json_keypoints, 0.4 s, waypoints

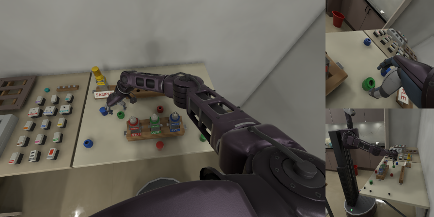R 535 70 66, -2 1 -100, 5 100 1, 52, tips 12 7 104, 20 72 106, 5 71 105, -8 34 56, -18 32 50. Base. Head -19 58. Camera 118 -23 660, 51 -17 -84, -32 -95 0
{"arm": {"points": [537.6, 69.4, 186.3, 533.7, 34.2, 66.1, 537.3, 106.1, 66.5], "thumb": [12.1, 6.9, 104.3], "index": [19.9, 71.7, 105.5], "middle": [5.4, 71.4, 105.2], "ring": [-8.4, 33.8, 55.6], "little": [-18.0, 32.4, 49.7]}, "base": [0.0, 0.0, 0.000], "head": [-0.325, 1.004]}

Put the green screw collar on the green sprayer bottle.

{"arm": {"points": [537.4, 70.1, 161.8, 534.0, 34.4, 41.8, 540.0, 105.9, 41.8], "thumb": [12.2, 6.9, 104.3], "index": [20.1, 71.1, 105.3], "middle": [5.3, 71.2, 105.0], "ring": [-8.5, 33.9, 54.9], "little": [-17.6, 32.5, 49.5]}, "head": [-0.323, 1.005]}
